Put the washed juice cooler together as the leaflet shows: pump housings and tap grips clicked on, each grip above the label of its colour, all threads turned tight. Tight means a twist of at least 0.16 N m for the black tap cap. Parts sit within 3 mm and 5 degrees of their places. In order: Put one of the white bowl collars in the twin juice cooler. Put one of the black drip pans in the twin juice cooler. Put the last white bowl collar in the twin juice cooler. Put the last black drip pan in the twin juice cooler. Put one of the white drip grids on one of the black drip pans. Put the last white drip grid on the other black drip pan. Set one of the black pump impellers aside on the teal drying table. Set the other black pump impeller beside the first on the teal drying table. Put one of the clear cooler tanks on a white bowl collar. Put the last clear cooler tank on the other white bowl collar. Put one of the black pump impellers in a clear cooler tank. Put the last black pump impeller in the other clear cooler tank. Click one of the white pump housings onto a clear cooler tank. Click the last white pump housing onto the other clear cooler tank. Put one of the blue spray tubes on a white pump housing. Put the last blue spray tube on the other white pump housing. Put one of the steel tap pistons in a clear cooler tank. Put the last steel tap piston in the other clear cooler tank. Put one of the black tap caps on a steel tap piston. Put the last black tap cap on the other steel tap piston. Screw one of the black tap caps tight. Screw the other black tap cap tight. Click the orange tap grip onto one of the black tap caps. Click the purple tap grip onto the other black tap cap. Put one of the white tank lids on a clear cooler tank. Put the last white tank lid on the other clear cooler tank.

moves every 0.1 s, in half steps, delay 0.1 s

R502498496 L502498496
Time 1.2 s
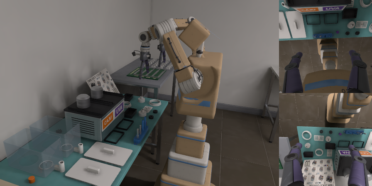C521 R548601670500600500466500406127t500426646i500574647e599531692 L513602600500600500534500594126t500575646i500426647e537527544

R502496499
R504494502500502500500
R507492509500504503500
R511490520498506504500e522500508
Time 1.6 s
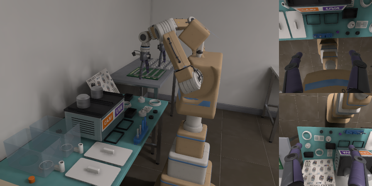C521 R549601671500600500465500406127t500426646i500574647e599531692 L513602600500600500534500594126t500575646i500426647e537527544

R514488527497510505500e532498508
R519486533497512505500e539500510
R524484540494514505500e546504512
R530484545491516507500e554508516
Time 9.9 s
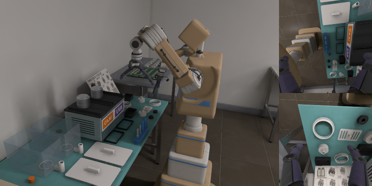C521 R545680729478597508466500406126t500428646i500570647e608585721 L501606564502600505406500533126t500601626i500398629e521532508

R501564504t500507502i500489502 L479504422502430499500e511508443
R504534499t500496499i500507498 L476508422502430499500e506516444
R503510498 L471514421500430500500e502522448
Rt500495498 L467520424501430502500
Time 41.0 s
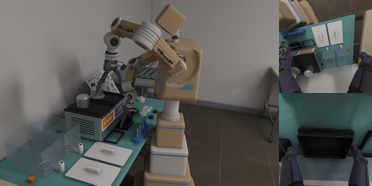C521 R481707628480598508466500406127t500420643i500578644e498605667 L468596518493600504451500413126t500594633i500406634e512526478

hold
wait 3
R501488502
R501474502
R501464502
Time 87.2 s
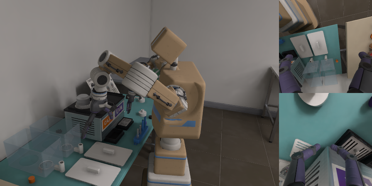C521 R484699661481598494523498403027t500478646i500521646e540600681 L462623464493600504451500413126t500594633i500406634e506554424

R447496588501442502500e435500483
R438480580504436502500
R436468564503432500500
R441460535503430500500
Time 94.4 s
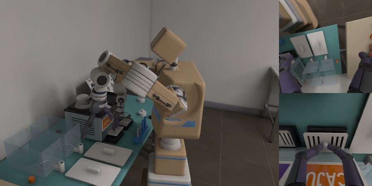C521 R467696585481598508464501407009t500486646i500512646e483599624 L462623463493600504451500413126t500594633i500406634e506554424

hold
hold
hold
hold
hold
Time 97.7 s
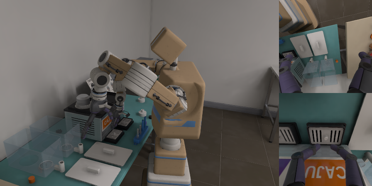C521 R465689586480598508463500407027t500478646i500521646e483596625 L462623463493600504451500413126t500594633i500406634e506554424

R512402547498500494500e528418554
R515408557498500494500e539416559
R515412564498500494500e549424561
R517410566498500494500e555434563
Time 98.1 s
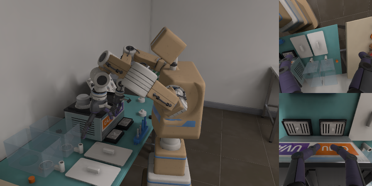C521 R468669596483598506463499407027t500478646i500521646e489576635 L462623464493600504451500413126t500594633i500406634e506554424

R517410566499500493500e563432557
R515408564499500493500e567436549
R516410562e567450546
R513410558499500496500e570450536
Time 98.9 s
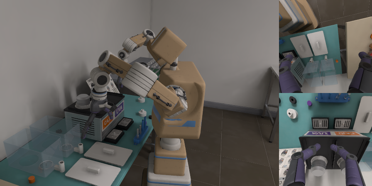C521 R473631622489599503464499407027t500478646i500521646e518552656 L462623464493600504451500413126t500594633i500406634e506554424

R509456537
R505478522500502497500
hold
hold
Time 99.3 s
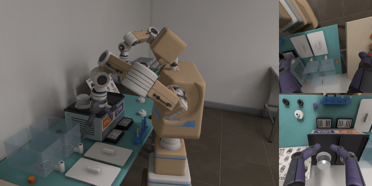C521 R475623628491600502463499407027t500478646i500521646e526548657 L462623464493600504451500413126t500594633i500406634e506554424

hold
hold
hold
R503494500e488506504 L503492500
R503480500e480506511 L503480500e498482501
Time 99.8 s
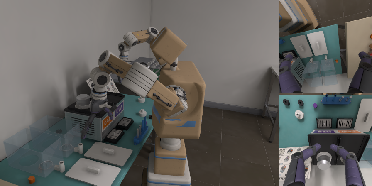C521 R475623628491600503463499407027t500478646i500521646e526548657 L462623464493600504451500413126t500594633i500406634e506554424

R503464500e485486507 L503464500e500466503
R503450500e494464499 L503450500e498456504
R503446500e498454494 L503446500e499454506
R502450499e498456494 L503450500e499456506
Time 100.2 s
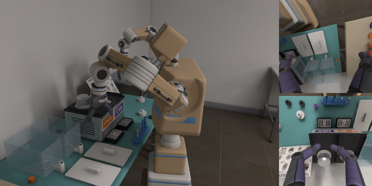C521 R475616628491600503463499407027t500478646i500521646e524545658 L462616464493600504451500413126t500594633i500406634e506547424

R502460499e495460497 L502460499e497462502
R503476500e493470501 L502476499e494470499
R503492500 L503492500
hold
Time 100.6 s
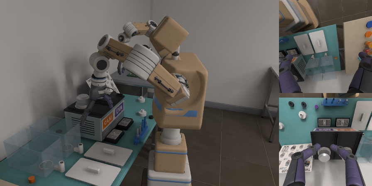C521 R475608628492600503463499407027t500478646i500521646e524537658 L462608464493600504451500413126t500594633i500406634e506539424

hold
hold
hold
B500501499
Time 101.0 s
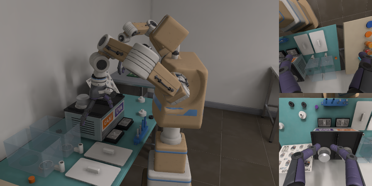C521 R475608628492600503463499407027t500478646i500521646e524537658 L462608464493600504451500413126t500594633i500406634e506539424

B500501494
B500502488
B500503481
B500504474
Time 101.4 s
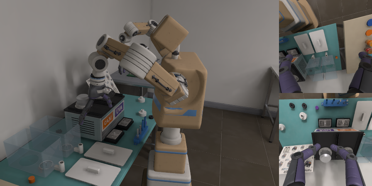C521 R477608630492600503460499408027t500478646i500521646e526536658 L460608465493600504449500414126t500594633i500406634e504539424

B500504468
B501505461
B501507455
B500508450
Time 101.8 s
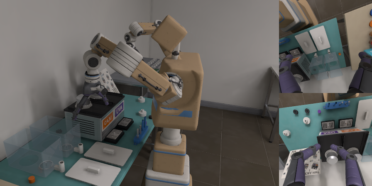C521 R486608635492600504451499413027t500478646i500521646e537536659 L453608474493600505440500420126t500594633i500406634e493539428

B500508445
B501508440
B501509435
B501510431
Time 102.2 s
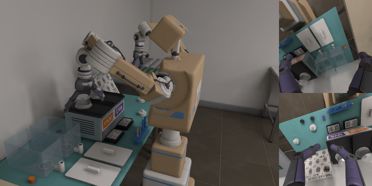C521 R503608642493600505437499422027t500478646i500521646e556537657 L442608489494600506427500432126t500594633i500406634e475539436

B501511428
B501512422
B501512419
B501512418
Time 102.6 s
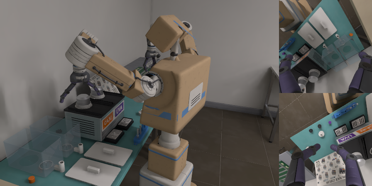C521 R526608646494600507421499438027t500478646i500521646e580537649 L433608510496600507414500449126t500594633i500406634e454539451

B501512417
B501512415
B502512415
B502512414
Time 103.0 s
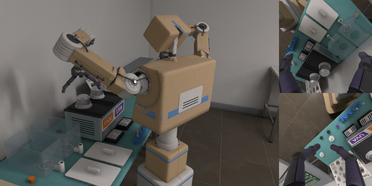C521 R553608645496600508408499460027t500478646i500521646e606537635 L428608537498600508404500472126t500594633i500406634e434539474

B501513415
B501512417
B501512416
B501512419
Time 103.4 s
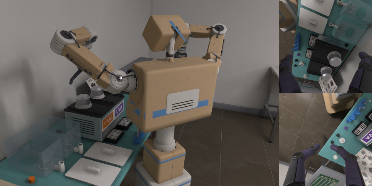C521 R578608637498600509401499484027t500478646i500521646e627537614 L430608564500600508400500498126t500594633i500406634e420539502

L502498499 B501512422
B501511424
B501510427
B501510430
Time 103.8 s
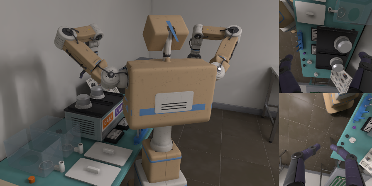C521 R599608624500600509400499508027t500478646i500521646e641537590 L438608587502600508402500521126t500594633i500406634e414539530

B501510436
B501509442
B501508445
B500507452
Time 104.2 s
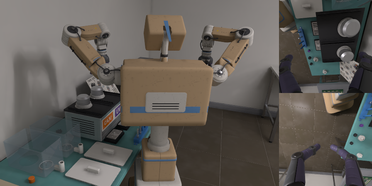C521 R614608611502600509404499526027t500478646i500521646e649537568 L449608604503600507408500539126t500594633i500406634e414539554

B500506457
B500505463
B501505468
B501504475
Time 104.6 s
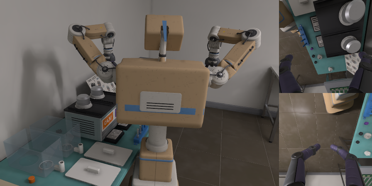C521 R622608600503600509408499538027t500478646i500521646e651537553 L457608614504600507413500550126t500594633i500406634e417539569

B500502482
B500501489
hold
hold
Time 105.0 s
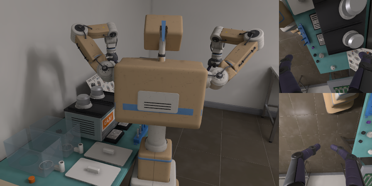C521 R625608596503600508409499542027t500478646i500521646e652536546 L461608618505600507416500554126t500594633i500406634e419539576

hold
Rt500496500i500505500 L473508501497514502500t500487509i500511508e499496496
L445520505495530507500e497492487
Rt500496500 L423534510495540509500t500487508e493498488
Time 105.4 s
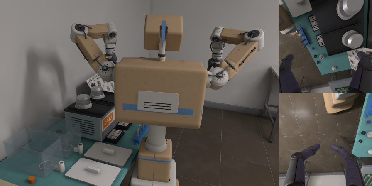C521 R625608596503600508409499542031t500476646i500523646e652536546 L457610619504600505420500560126t500588638i500410637e418538576

L413544513496542511500t500490506i500515507e489512499
L406550516496546511500t500491505i500515506e485520507
L407550518496548514500t500493503i500513504
L405546519498552517500t500494501i500510502
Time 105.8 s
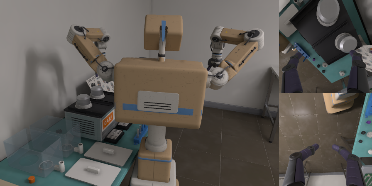C521 R624608596503600508409499542037t500473646i500526646e652536546 L438620622498600500444499583126t500574646i500427646e415540574

L405542519499554518500t500495500i500513501
L402536522501558517500t500495499i500513500
L399530521502562519500t500491500i500512500
L397520518505564519500t500490500i500511500
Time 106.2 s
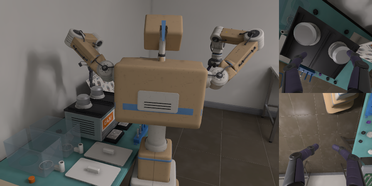C521 R624608596503600508409499542037t500473646i500526646e652536546 L417629627487599502482495598109t500567646i500441647e412546576

L396512514506564521500t500491500i500512500
L395504509509562521500t500493500i500512500
L391498507511562520500t500493500i500512500
L393492503512560516500t500492500i500512500e453564451
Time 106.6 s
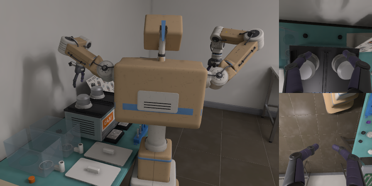C521 R624608596503600508409499542037t500473646i500526646e652536546 L394632631478596515530492595084t500556646i500455647e403555570

L393490501512558516500t500491500i500505500e457574450
L391494495514556514500t500491500i500505500e465574449
L394498489513552513500t500491500i500504500e475564456
L416510488513546510500t500491500
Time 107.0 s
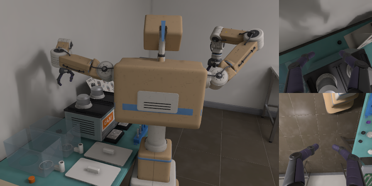C521 R624608596503600508409499542037t500473646i500526646e652537546 L371631631481593533568488573065t500545646i500463647e394569559

L444518488510536510500t500495500i500501500
L471510492508520507500t500493499i500513498
Lt500496500i500501500
L500496497t500492499i500510498
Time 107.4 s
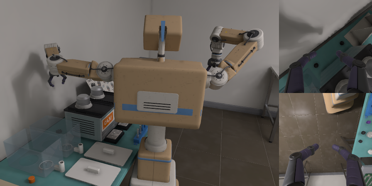C521 R624608596503600508409499542037t500473646i500526646e652537546 L360634630485589542582488555049t500536646i500470646e392578553

L502496499501500502500t500499500i500494500
hold
L502496496i500493501
Li500497501
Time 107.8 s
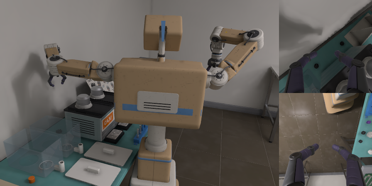C521 R624608596503600508409500542037t500473646i500526646e652537546 L360634630484589542583488555049t500534646i500468646e391578553

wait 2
L503496498
R503498495 L507494499
hold
L505494496
